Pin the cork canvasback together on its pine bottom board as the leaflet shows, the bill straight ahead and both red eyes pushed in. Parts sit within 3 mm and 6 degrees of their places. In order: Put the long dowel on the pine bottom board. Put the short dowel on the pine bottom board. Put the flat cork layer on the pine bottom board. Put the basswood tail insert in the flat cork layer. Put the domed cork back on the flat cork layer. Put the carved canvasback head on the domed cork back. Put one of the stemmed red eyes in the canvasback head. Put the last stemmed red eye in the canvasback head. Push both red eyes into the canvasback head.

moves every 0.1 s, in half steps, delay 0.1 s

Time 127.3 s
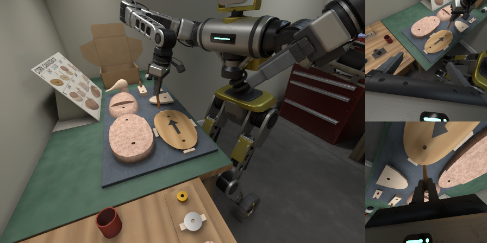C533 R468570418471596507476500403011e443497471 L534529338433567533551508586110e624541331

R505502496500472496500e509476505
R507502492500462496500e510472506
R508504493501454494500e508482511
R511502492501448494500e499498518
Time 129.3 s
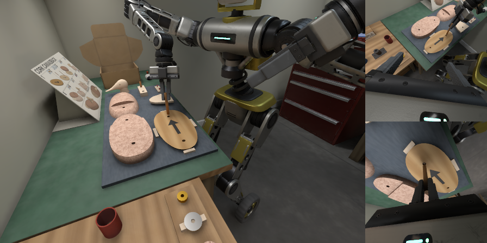C533 R478575412497595470599499488011e445491483 L534529338433567533551508586110e624541331

R500504500500500500500e501496498
hold
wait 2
R500502500
R499504502
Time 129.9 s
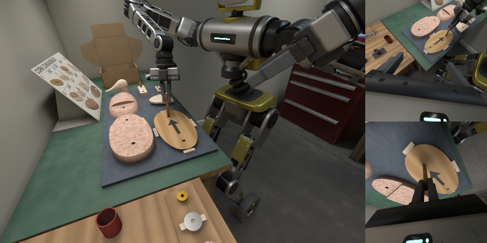C533 R478576412497595470599499488011e445491482 L534529338433567533551508586110e624541331

R499508502
R500510500497500501500
R500510500
R502510501
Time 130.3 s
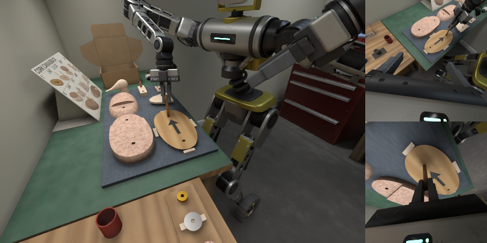C533 R478577412497595469599500488011e445492482 L534529338433567533551508586110e624541331

R500512500
R500512500
R500508500
R500506500
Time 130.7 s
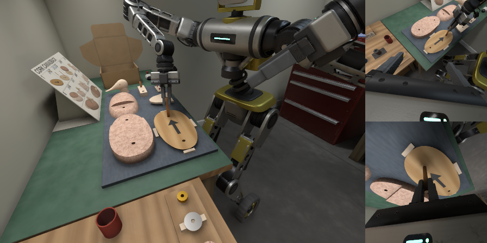C533 R478580412497595469599500489011e444493481 L534529338433567533551508586110e624541331

R500500500
hold
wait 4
R500500500500500500525
hold
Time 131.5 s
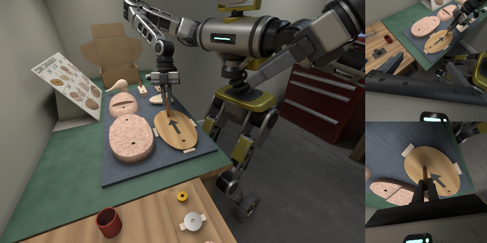C533 R478580412497595469599500488020e444493481 L534529338433567533551508586110e624541331

hold
hold
R500494500
R500482500
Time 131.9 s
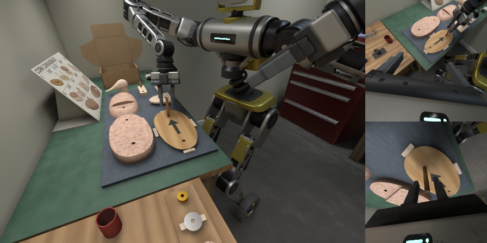C533 R478579412497595469599500488036e444493482 L534529338433567533551508586110e624541331

R500464500
R496442503
R487442511503506499500
R471464523504518497500
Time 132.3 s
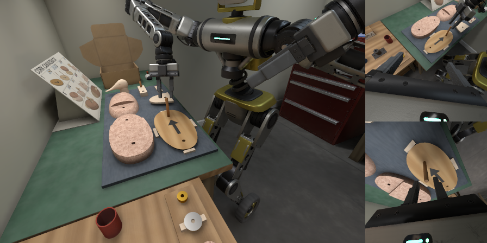C533 R477569413496595470599500487036e448487488 L534529338433567533551508586110e624541331

R450486536504530497500e508514559
R432500551506540497500e507530570
R423508564506548497500
R418512573506552497500
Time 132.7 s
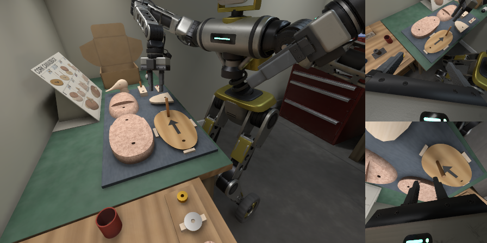C533 R463568423491596475591498459036e450493503 L534529338433567533551508586110e624541331

R420512581508554498500
R426512587507554499500
R430512592506554501500
R439512596503556502500
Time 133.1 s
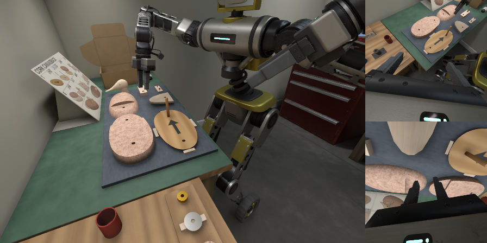C533 R447570442484598485567499426036e456504522 L534529338433567533551508586110e624541331

R446512600503556504500
R453512604504554505500
R460512608503554506500e567618549
R471512610503556506500
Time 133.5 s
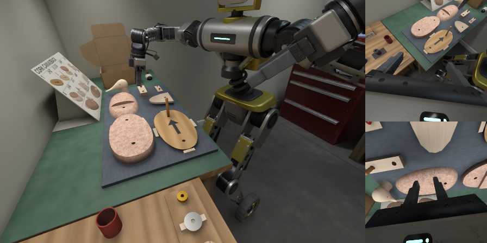C533 R436573464477597493532501405036e469529536 L534529338433567533551508586110e624541331

R479512615502556508500
R487510612501556510500
R497510608501552510500e583562515
R500508594502544508500e573528518
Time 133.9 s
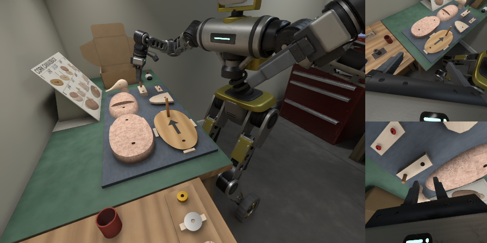C533 R433575488471596503491501400036e488548541 L534529338433567533551508586110e624541331

R502504574501534507500e558514512
R500502548502524505500
R500502528503514504500
hold
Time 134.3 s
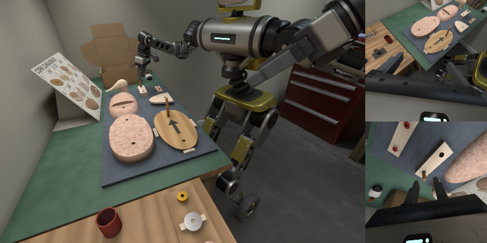C533 R433576500469595509473500404036e497551543 L534529338433567533551508586110e624541331

hold
hold
R497508501
R494518503
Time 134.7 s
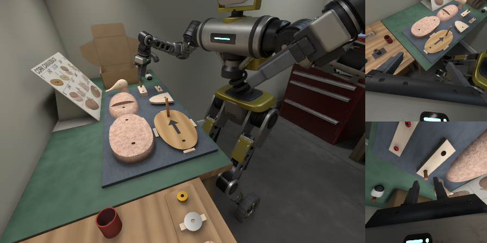C533 R433577500469594510472501404036e497551543 L534529338433567533551508586110e624541331

R489530503
R486540504
R486542504
R488536505
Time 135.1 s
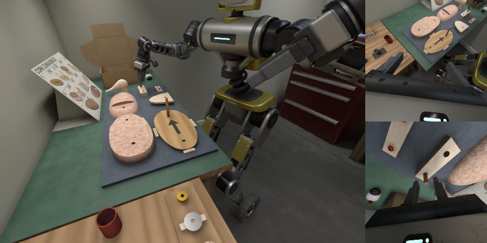C533 R430585501469595510472501404036e498551543 L534529338433567533551508586110e624541331

R491528504
R492520502
R497510501
hold
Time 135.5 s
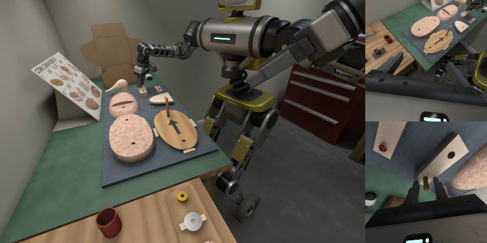C533 R429589502469594510472501404036e499552543 L534529338433567533551508586110e624541331

R500500500
R500500500500500500464
hold
hold
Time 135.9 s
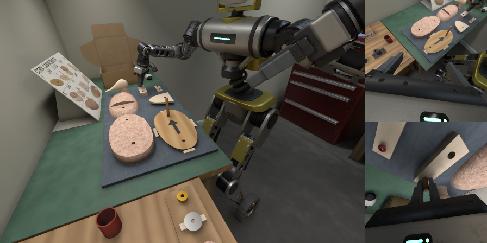C533 R429589502469594510472501404011e499552543 L534529338433567533551508586110e624541331

hold
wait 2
Re501514494
Re504538481
Re504552472
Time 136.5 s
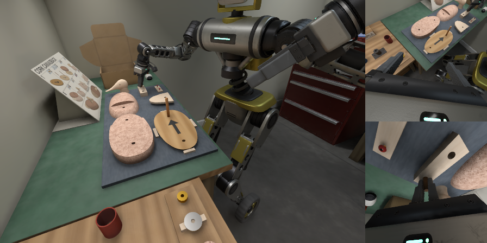C533 R429589502469595510472501404011e499556541 L534529338433567533551508586110e624541331

Re502556467
Re501556462
Re500554459
Re498552455
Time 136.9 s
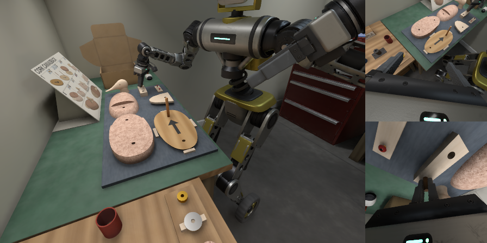C533 R429589502469595510472501404011e500568533 L534529338433567533551508586110e624541331

Re497550452
R498500499e495546451
Re493542450
R500494500
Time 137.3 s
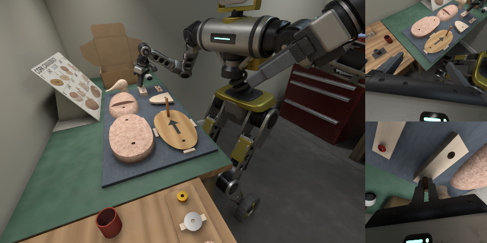C533 R429589501469594509472500404011e499578522 L534529338433567533551508586110e624541331

R500482500
R498466499e481468530
R497450496e473440556
R491452483499498497500e460430555
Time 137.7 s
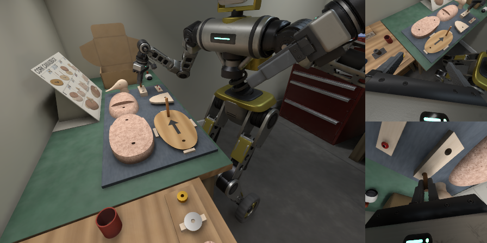C533 R428582501469594510472501404011e495572528 L534529338433567533551508586110e624541331

R480468466498494495500e450432541
R478486442498498495500e439426530
R487498417498502495500e428416522
R504504406498504492500e425424504
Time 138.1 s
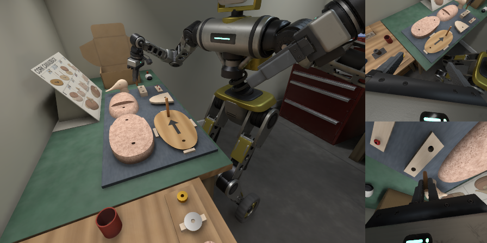C533 R425578489473596510473502404011e481555535 L534529338433567533551508586110e624541331

R520506403496504491500e429438488
R530504409495498493500e437446481
R534502418496488495500e450464479
R537502422497482496500e457498467
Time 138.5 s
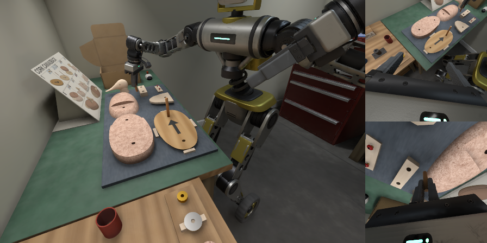C533 R431579470478597508475503403011e467542531 L534529338434567533551508586110e624541331

R538502416497476496500e460542445
R540500408497470496500e460564425
R544500405497464496500
R544500405497462498500e464538418
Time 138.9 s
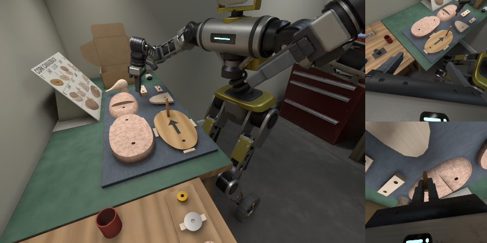C533 R440579451479598503497502400011e458553516 L534529338434567533551508586110e624541331

R543500407497460498500e463518422
R543500407498458499500e465508423
R543500407497454501500e472508420
R543498407497450501500
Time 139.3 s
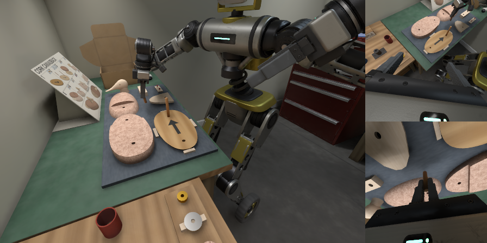C533 R450579430480598495529501404011e451556497 L534529338433567533551508586110e624541331

R543498407497450501500
R545498408495450502500
R545500408494450503500
R545500408495452504500
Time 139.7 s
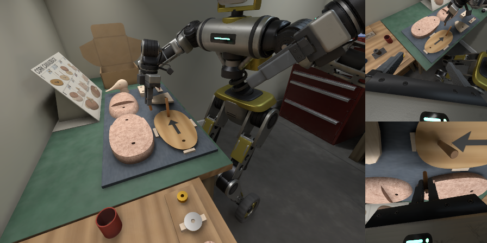C533 R460579410482597485563499422011e449558479 L534529338433567533551508586110e624541331

R545498408496454503500
R545498408495456502500e488466431
R545500408495460502500e481444436
R545500411495464502500e487442433
